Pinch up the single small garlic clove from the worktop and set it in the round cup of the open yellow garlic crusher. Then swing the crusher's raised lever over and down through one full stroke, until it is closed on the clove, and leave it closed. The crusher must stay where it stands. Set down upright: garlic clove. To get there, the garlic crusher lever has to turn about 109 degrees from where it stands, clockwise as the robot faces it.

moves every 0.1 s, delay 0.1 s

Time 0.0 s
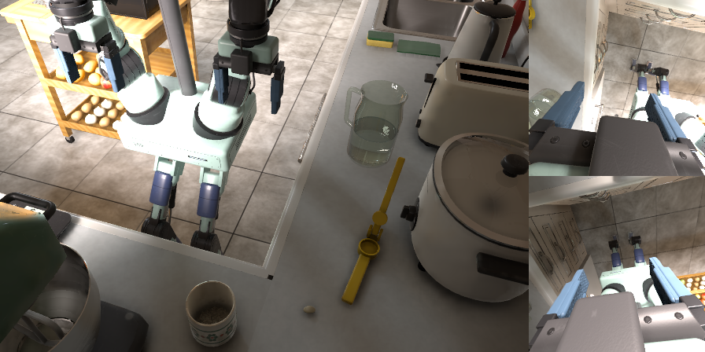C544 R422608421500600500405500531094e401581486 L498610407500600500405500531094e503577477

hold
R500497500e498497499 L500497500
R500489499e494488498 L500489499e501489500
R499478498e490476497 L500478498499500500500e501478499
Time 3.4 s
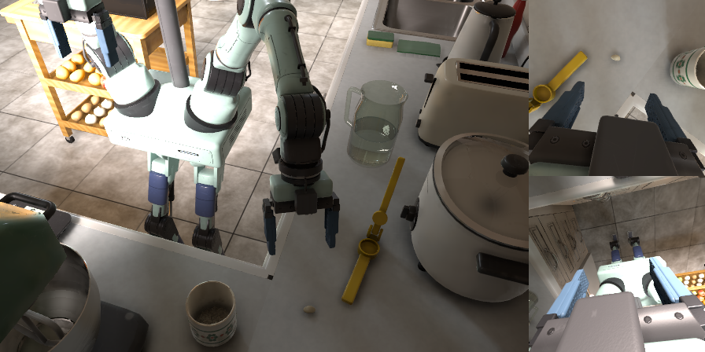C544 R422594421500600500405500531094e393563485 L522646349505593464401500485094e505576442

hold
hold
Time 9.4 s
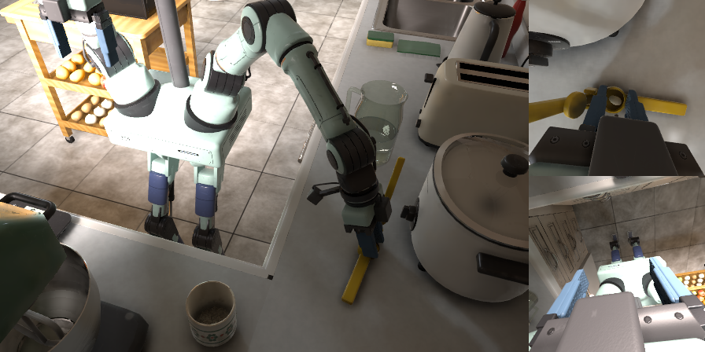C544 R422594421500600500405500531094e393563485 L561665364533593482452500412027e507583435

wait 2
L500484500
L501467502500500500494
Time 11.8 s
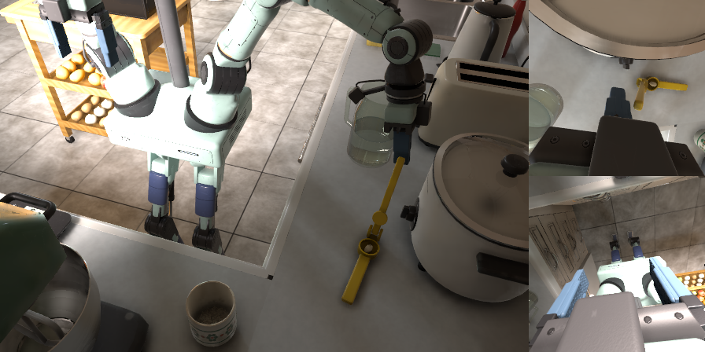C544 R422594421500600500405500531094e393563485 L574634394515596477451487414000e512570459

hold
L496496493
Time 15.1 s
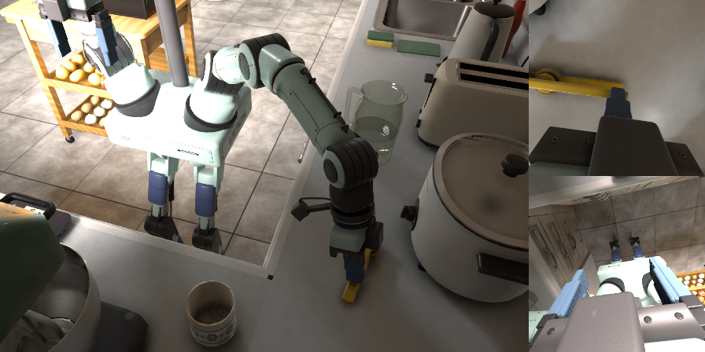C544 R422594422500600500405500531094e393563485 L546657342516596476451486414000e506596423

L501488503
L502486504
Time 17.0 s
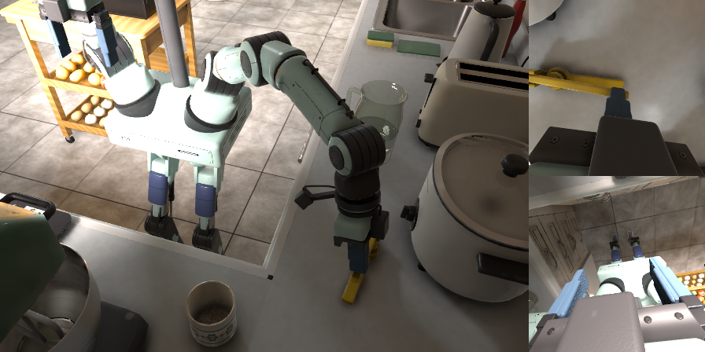C544 R422594421500600500405500531094e393563485 L547651343515596477451487414000e507595424

L498514497
L497521496
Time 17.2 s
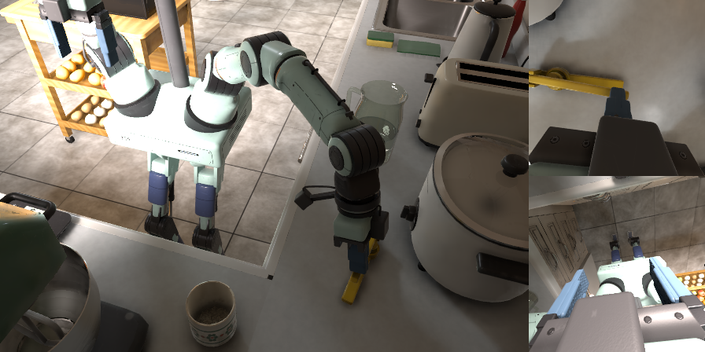C544 R422594421500600500405500531094e393563485 L547652343515596477451487414000e507595424

L497523495
L498522496
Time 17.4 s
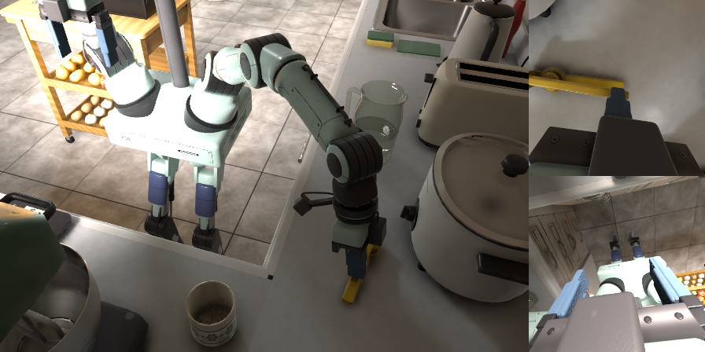C544 R422594421500600500405500531094e393563485 L547655342515596477451487414000e507596424

L498518497
L499512498
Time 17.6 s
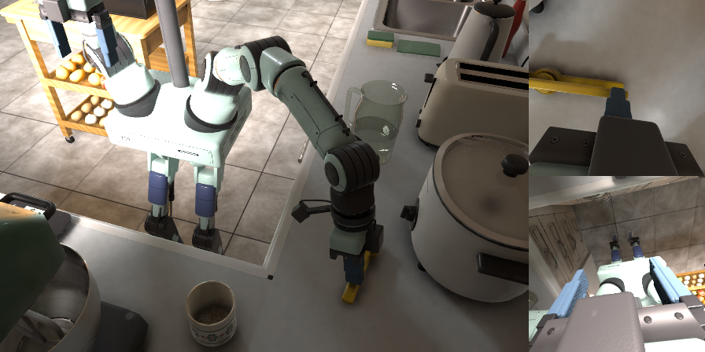C544 R422594421500600500405500531094e393563485 L546659341515596477451487414000e506597423

hold
hold
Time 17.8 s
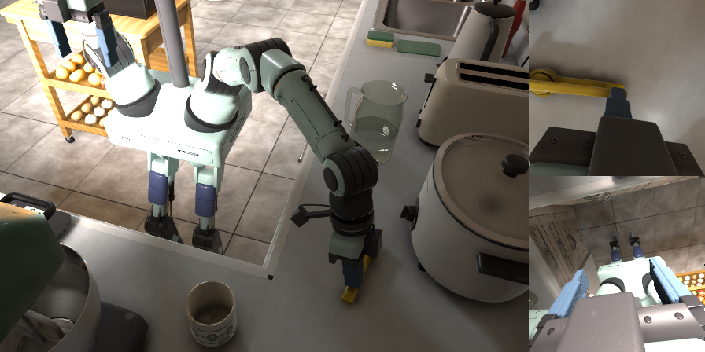C544 R422594421500600500405500531094e393563485 L546661341515596477451487414000e506597422

hold
hold
L500487501500500500510
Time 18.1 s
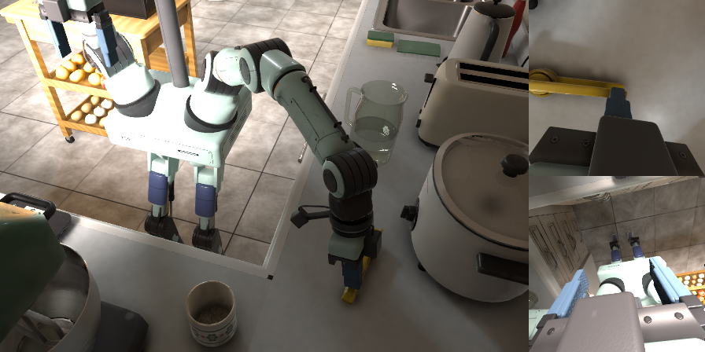C544 R422594421500600500405500531094e393563485 L546661341515596477451487414000e506598422

L499474502500500500540
L497460508500500500540
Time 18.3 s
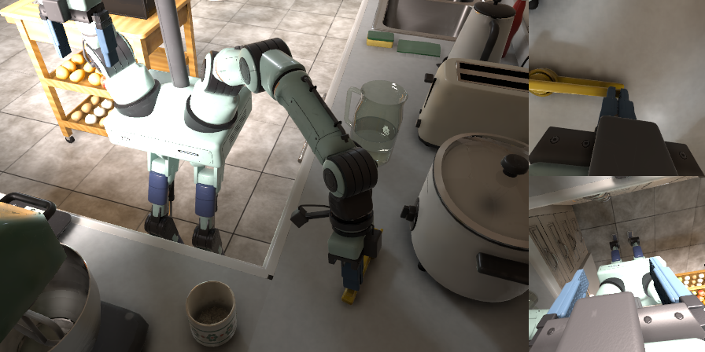C544 R422594421500600500405500531094e393563485 L546660341515596477451487414021e506597422

L494455514500500500540
L492457518500500500540
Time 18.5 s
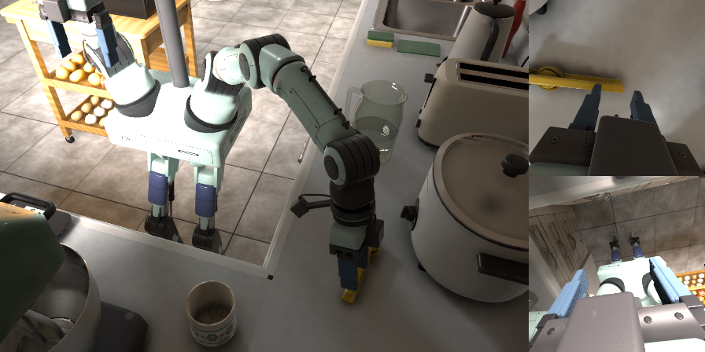C544 R422594421500600500405500531094e393563485 L545653342515596477451487414060e506596423

L491462519500500500518
L493474514
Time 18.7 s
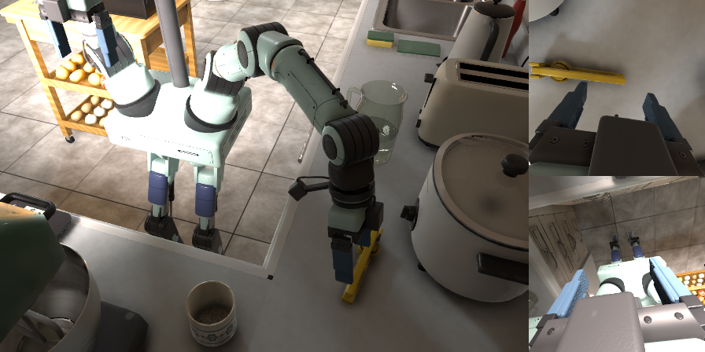C544 R422594421500600500405500531094e393563485 L544646345515596477451487414094e505591426

hold
hold
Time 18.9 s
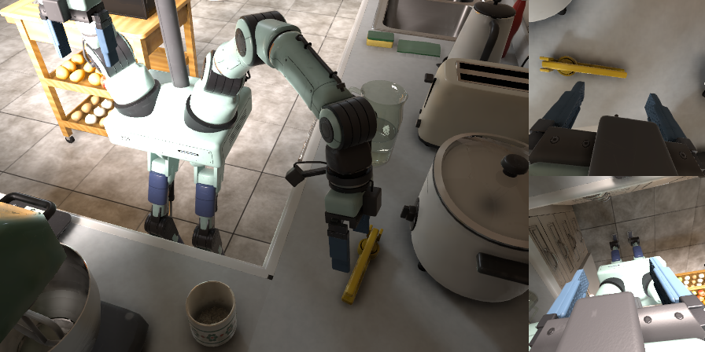C544 R422594421500600500405500531094e393563485 L543642347515596476451486414093e504587429

hold
hold
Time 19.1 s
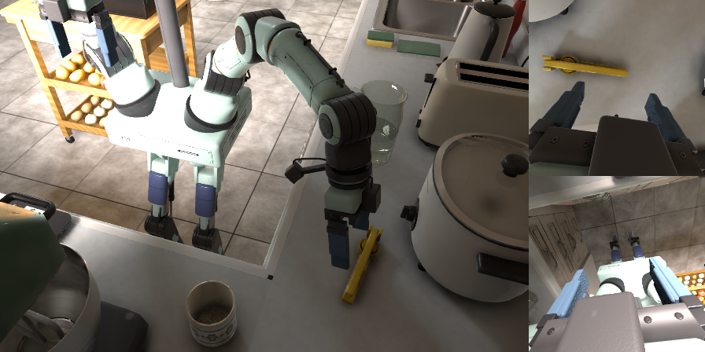C544 R422594421500600500405500531094e393563485 L543641348515596477451487414093e504586430

hold
hold
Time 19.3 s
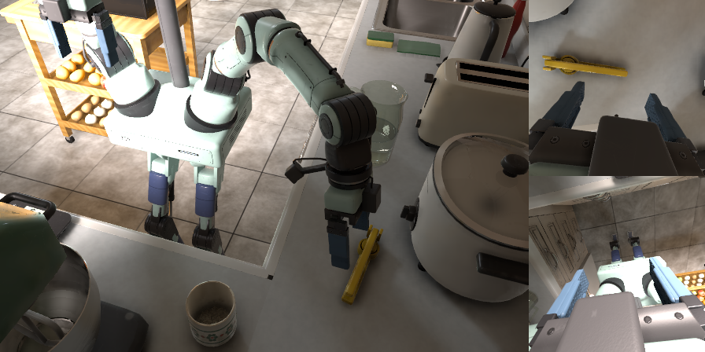C544 R422594421500600500405500531094e393563485 L543641348515596477451487414093e504586430

hold
hold
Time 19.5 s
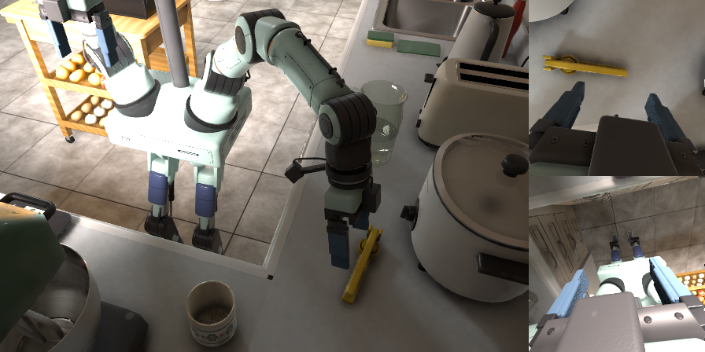C544 R422594421500600500405500531094e393563485 L543641348515596477451487414093e504586430

hold
hold
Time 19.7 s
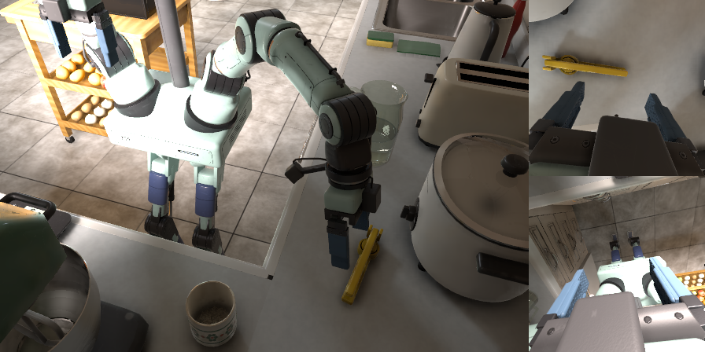C544 R422594421500600500405500531094e393563485 L543641348515596477451487414093e504586430

done
